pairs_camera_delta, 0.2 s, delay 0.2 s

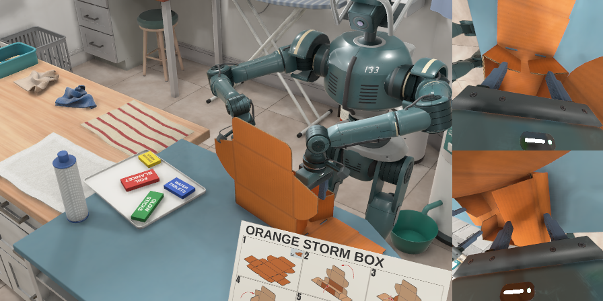R 97 59 1674, 29 93 23, -59 -2 81, 64. L 244 146 1541, 1 84 54, -74 37 -56, 79. Base. Camera 1086, -4 -83 -55

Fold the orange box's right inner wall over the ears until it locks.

R: position x=-4 y=+25 z=+14 rotation rx=+11.2 ry=-6.4 rz=+8.6 grip=-21 | L: position x=+4 y=+17 z=+8 rotation rx=+1.1 ry=+0.9 rz=-1.3 grip=+1 | base forward=+0 left=+0 turn_left=+0.0
